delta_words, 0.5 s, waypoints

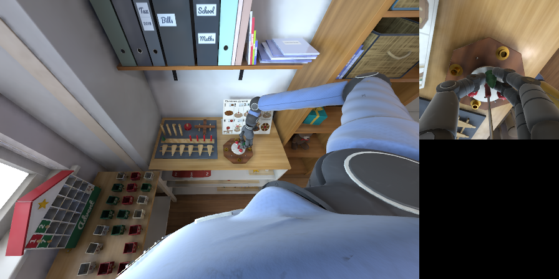R 262 894 622, -3 100 -7, 38 -6 -92, 10, tips 0 -17 176, 15 16 177, -15 15 177. Base. Head -23 53. Camera 977, 0 80 60, 100 0 0

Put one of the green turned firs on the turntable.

R right 1 down 3 near 1 close 10t500505498i500495498m500496498 B500500500 E501500
